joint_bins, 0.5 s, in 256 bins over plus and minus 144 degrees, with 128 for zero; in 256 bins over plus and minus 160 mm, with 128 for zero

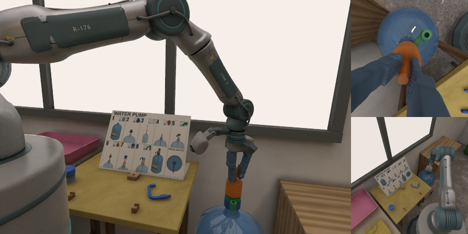R joints 38 66 72 -1 42 -76, 559 -419 105, 0 -1 -100, -62 79 -1, 14. Torso joints 328. Base. Camera -159 -501 465, 90 39 -21, 41 -91 3

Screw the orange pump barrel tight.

128 129 127 128 129 181 22 128 128 128 128
